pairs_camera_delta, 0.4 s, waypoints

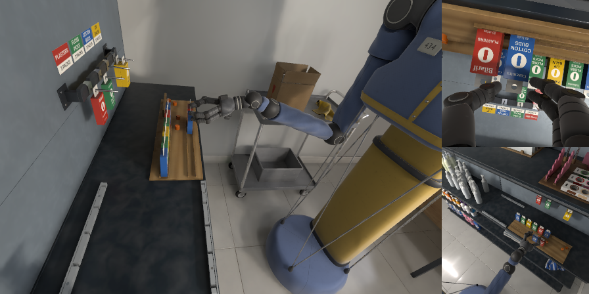R -116 -161 909, -99 17 -1, 13 72 -68, 53, tips 0 -39 177, 15 37 178, -15 37 178. Base. Camera 583, 14 -77 -63

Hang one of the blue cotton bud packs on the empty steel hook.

position x=-9 y=+4 z=+2 grip=+1 index index_x=+0 index_y=+0 index_z=+0 middle middle_x=+0 middle_y=+0 middle_z=+0 | base forward=+0 left=+0 turn_left=+0.0
